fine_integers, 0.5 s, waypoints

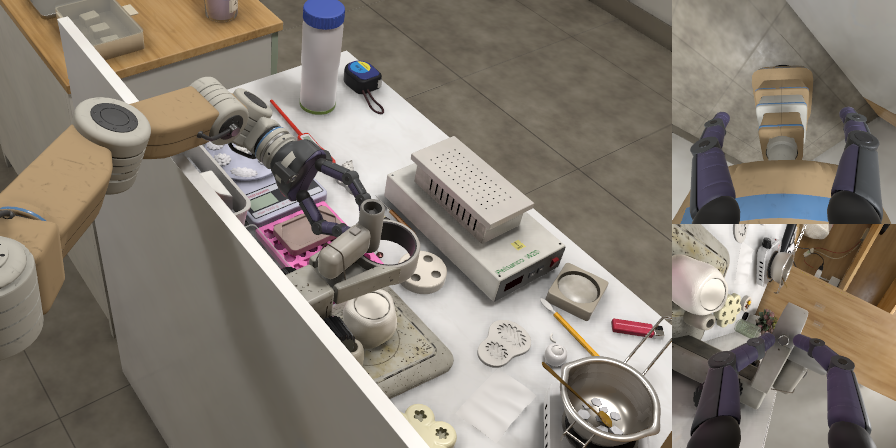R 417 -585 211, -54 -82 -20, 20 -35 91, 20, tips 0 -19 146, 0 18 146. L 283 -22 261, 0 0 -100, 0 -100 0, 126, tips 0 75 146, 0 -74 147. Camera -405 -643 1010, 71 7 -70, 17 -98 7
41685,-58451,21079,18106,-1887,-6803,2041,0,-1868,14569,0,1833,14627,28300,-2151,26105,-31388,1,44,12610,0,7457,14601,0,-7403,14656

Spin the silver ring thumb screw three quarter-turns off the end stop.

41703,-58485,21058,18087,-1924,-6746,1263,0,-1468,14569,0,1433,14627,28284,-2091,26102,-31397,-6,41,12610,0,7457,14601,0,-7403,14656
